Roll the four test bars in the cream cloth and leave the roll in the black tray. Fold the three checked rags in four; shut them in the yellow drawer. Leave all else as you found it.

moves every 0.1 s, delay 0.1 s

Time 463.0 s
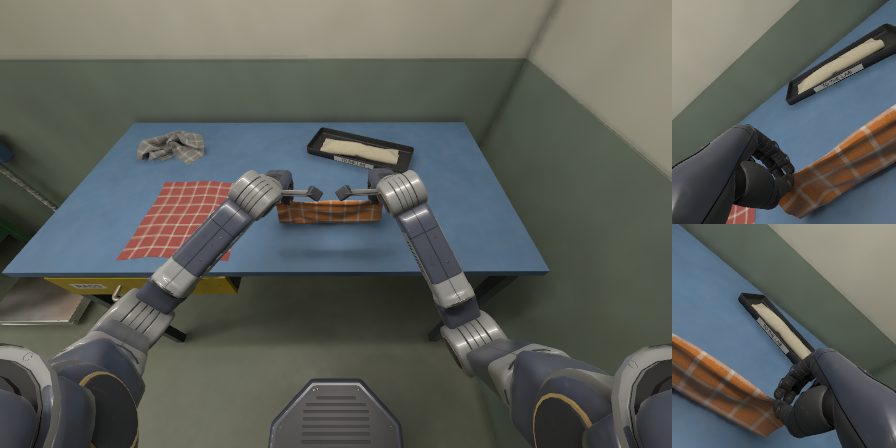C552 R525625367499597523499477597000t516542622i520557625m505557624r487553622l473555609e563625277 L468625366500597523502523403000t515455622i521443626m505446624r488450621l472447610e414613281 E500552

R501513484506500500500 L501513483506500501500
R500512483505500500500 L501513484505500501500
R500512484505500500500 L500513484505500500500
R501513484506500500500 L500513483506500500500
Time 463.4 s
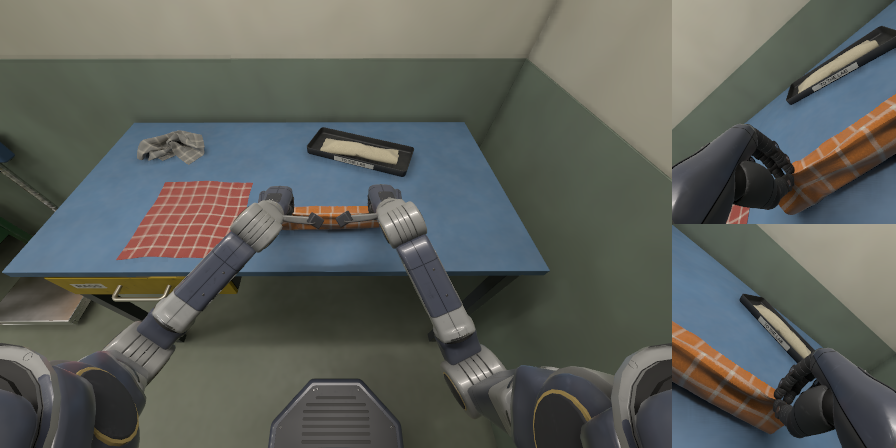C552 R525631361499595531499469595000t516542622i520557625m505557624r487553622l473555609e562630263 L468631360499595531501531405000t515455622i521443626m505446624r488450621l472447610e415621269 E500552

R500512483506500500500i500491497 L500512483506500500500
R500512482506500500500 L500511483505500500500e510511464
R501512482506500500500 L500511483505500500500e507507466
R501511482506500500500 L501511482506500500500e499502470
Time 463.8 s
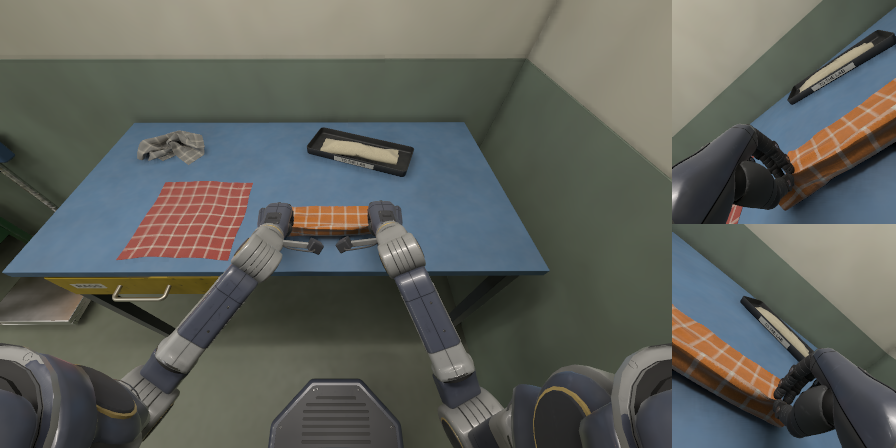C552 R525636354499592539499461592000t516542622i521556625m505557624r487553622l473555609e557633246 L468636353499592539501539408000t515455622i521443626m505446624r488450621l472447610e420627253 E500552

R501511481506500500500 L501511481506500500500
R500511480506500500500 L500511480506500500500
R500510479507500500500 L501511478506500500500e473486490
R501510480506500500500 L501511478506500500500e473485496
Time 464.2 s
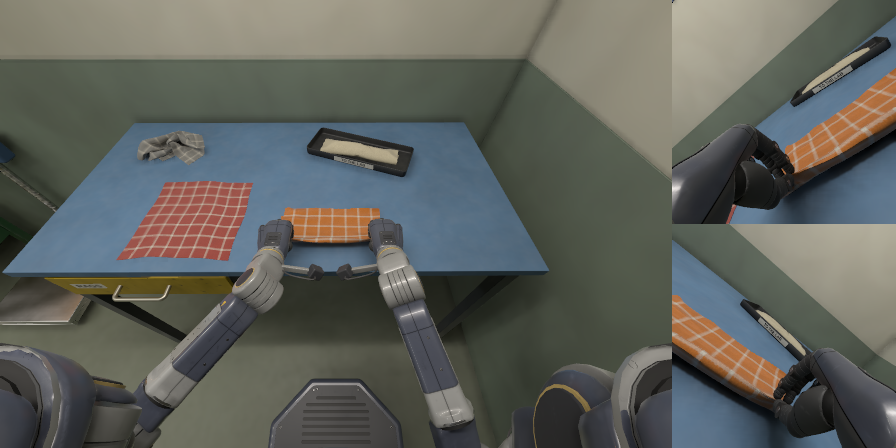C552 R525641346499588548498452588000t516542622i521556625m505557624r487553622l473555609e551632228 L468641346499588548502548412000t515455622i521443626m505446624r488450621l472447610e415626242 E500552

R500506487504500500500 L501507486e483490499
hold
hold
hold
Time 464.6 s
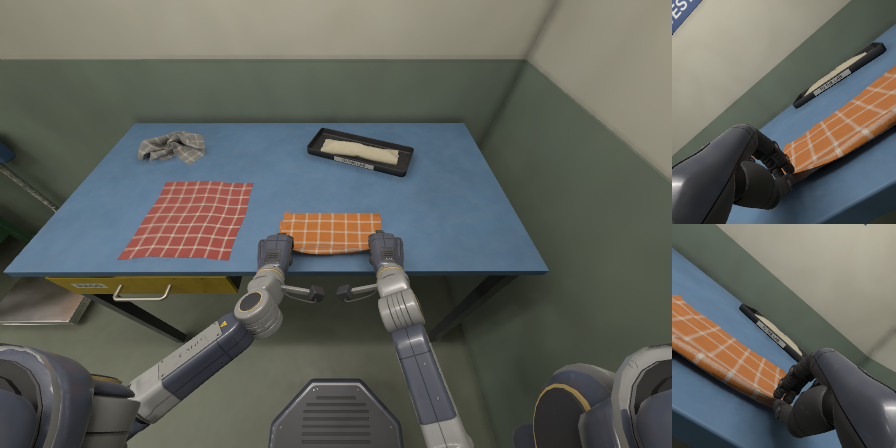C552 R525644342499585553498447585000t516542622i521556625m505557624r487553622l473555609e547628218 L469644340499585553502553415000t515455622i521443626m505446624r488450621l472447610e408622242 E500552

L500499499
hold
hold
L500499499
